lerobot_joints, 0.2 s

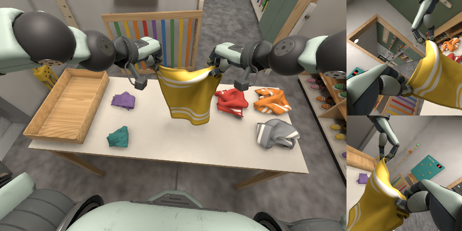R joints 151 42 44 124 21 0 -40, 484 -75 367, 20 27 -94, 75 57 32, 0, tips 17 34 105, 16 50 107, 3 44 105, -11 39 102. L joints 141 46 66 128 45 11 -35, 481 84 376, 31 -16 -94, -80 48 -35, 0, tips 13 -32 106, 17 -45 106, 2 -41 107, -11 -38 102. Torso joints 748. Base. Head 5 58. Camera 122 6 686, 52 5 -85, 9 -100 0
{"right_j1.pos": 151.3, "right_j2.pos": 42.5, "right_j3.pos": 43.8, "right_j4.pos": 123.6, "right_j5.pos": 20.7, "right_j6.pos": -0.1, "right_j7.pos": -40.4, "right_grip.pos": 1, "right_thumb_x.pos": 17.4, "right_thumb_y.pos": 34.0, "right_thumb_z.pos": 104.5, "right_index_x.pos": 16.2, "right_index_y.pos": 49.6, "right_index_z.pos": 106.5, "right_middle_x.pos": 2.8, "right_middle_y.pos": 44.5, "right_middle_z.pos": 105.2, "right_ring_x.pos": -10.9, "right_ring_y.pos": 39.2, "right_ring_z.pos": 102.2, "left_j1.pos": 141.4, "left_j2.pos": 46.1, "left_j3.pos": 65.9, "left_j4.pos": 128.0, "left_j5.pos": 45.3, "left_j6.pos": 10.8, "left_j7.pos": -35.1, "left_grip.pos": 0, "left_thumb_x.pos": 12.6, "left_thumb_y.pos": -32.1, "left_thumb_z.pos": 106.0, "left_index_x.pos": 16.9, "left_index_y.pos": -44.9, "left_index_z.pos": 106.2, "left_middle_x.pos": 2.4, "left_middle_y.pos": -40.5, "left_middle_z.pos": 106.8, "left_ring_x.pos": -10.8, "left_ring_y.pos": -37.9, "left_ring_z.pos": 102.3, "t1.pos": 747.8, "forward.pos": 0.0, "left.pos": 0.0, "turn_left.pos": 0.0, "pan.pos": 5.1, "tilt.pos": 58.1}

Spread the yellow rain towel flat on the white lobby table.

{"right_j1.pos": 148.6, "right_j2.pos": 43.0, "right_j3.pos": 44.2, "right_j4.pos": 121.6, "right_j5.pos": 19.6, "right_j6.pos": -3.6, "right_j7.pos": -34.8, "right_grip.pos": 0, "right_thumb_x.pos": 17.1, "right_thumb_y.pos": 62.7, "right_thumb_z.pos": 88.5, "right_index_x.pos": 16.5, "right_index_y.pos": 27.6, "right_index_z.pos": 96.7, "right_middle_x.pos": 4.3, "right_middle_y.pos": 36.3, "right_middle_z.pos": 101.1, "right_ring_x.pos": -10.8, "right_ring_y.pos": 39.9, "right_ring_z.pos": 102.1, "left_j1.pos": 141.9, "left_j2.pos": 46.1, "left_j3.pos": 66.1, "left_j4.pos": 127.7, "left_j5.pos": 45.5, "left_j6.pos": 10.2, "left_j7.pos": -35.0, "left_grip.pos": 0, "left_thumb_x.pos": 16.3, "left_thumb_y.pos": -67.5, "left_thumb_z.pos": 88.1, "left_index_x.pos": 15.6, "left_index_y.pos": -25.9, "left_index_z.pos": 97.8, "left_middle_x.pos": 4.7, "left_middle_y.pos": -28.8, "left_middle_z.pos": 99.8, "left_ring_x.pos": -10.8, "left_ring_y.pos": -37.8, "left_ring_z.pos": 102.3, "t1.pos": 747.8, "forward.pos": 0.0, "left.pos": 0.0, "turn_left.pos": 0.0, "pan.pos": 5.1, "tilt.pos": 58.1}
